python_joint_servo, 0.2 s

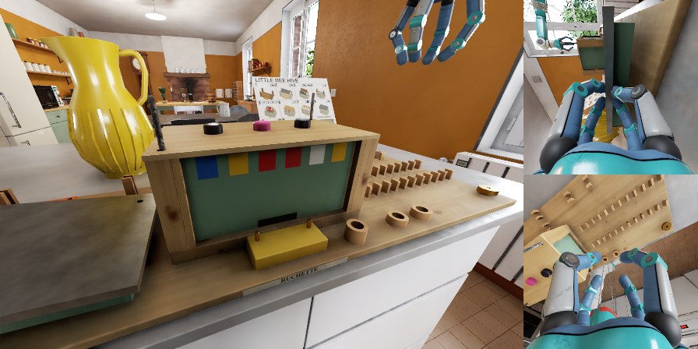R joints 113 85 -98 101 -65 92 18, 430 -384 260, 0 -1 -100, -95 -30 0, 40, tips 0 -26 123, 27 0 123, 0 27 123, -27 0 123. L joints 50 84 -89 84 7 75 94, 386 358 65, 5 -98 -17, -71 8 -70, 11, tips 0 8 121, 16 0 123, 0 -16 123, -9 0 121. Torso joints 479. Base. Head -17 24. Camera 165 -27 207, 87 -27 -41, -30 -96 0
right.servo_j([1.974, 1.489, -1.706, 1.756, -1.143, 1.597, 0.306])
right.gripper.move(0.040)
right.move_thumb(0.000, -0.026, 0.123)
right.move_index(0.027, 0.000, 0.123)
right.move_middle(0.000, 0.027, 0.123)
right.move_ring(-0.027, 0.000, 0.123)
left.servo_j([0.873, 1.461, -1.545, 1.463, 0.130, 1.310, 1.646])
left.gripper.move(0.011)
left.move_thumb(0.000, 0.008, 0.121)
left.move_index(0.016, 0.000, 0.123)
left.move_middle(0.000, -0.016, 0.123)
left.move_ring(-0.009, 0.000, 0.121)
torso.move(0.479)
base.move(0.000, 0.000, 0.000)
head.move(-0.300, 0.419)

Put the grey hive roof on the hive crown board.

right.servo_j([1.975, 1.489, -1.706, 1.756, -1.142, 1.598, 0.306])
left.servo_j([0.872, 1.488, -1.523, 1.478, 0.178, 1.363, 1.655])
left.gripper.move(0.000)
left.move_thumb(0.000, -0.022, 0.093)
left.move_index(-0.027, 0.000, 0.077)
left.move_middle(0.000, 0.028, 0.076)
left.move_ring(0.030, 0.000, 0.078)
base.move(0.000, 0.000, 0.001)
head.move(-0.298, 0.419)
